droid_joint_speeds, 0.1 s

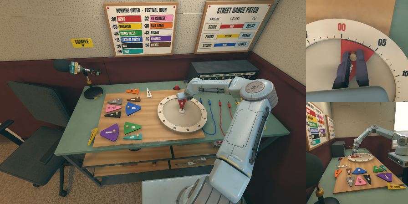R joints 47 65 57 92 118 -40 33, 688 -112 56, 42 12 -90, 27 -96 0, 12. Torso joints 562. Camera 21 177 702, 71 -7 -71, -9 -100 0

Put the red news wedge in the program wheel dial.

[0.03, -0.05, 0.06, -0.02, 0.12, -0.08, -0.06, 0.62, 0.001]
